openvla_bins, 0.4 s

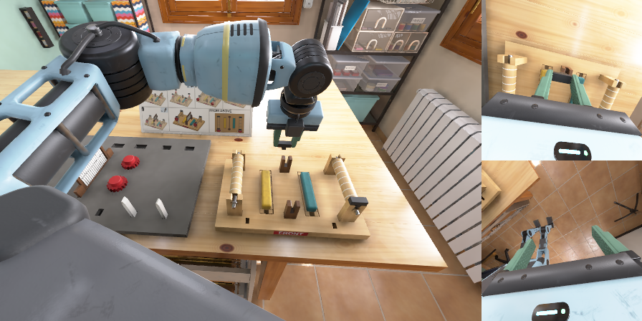R 449 144 143, 0 71 70, 91 28 -29, 110. L 114 -49 522, 1 51 86, 100 4 -3, 35. Base. Head 24 45. Camera 473, 0 -71 -71

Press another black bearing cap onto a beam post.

128 128 128 128 128 128 255 214 128 122 128 128 128 0 128 128 128 128 128
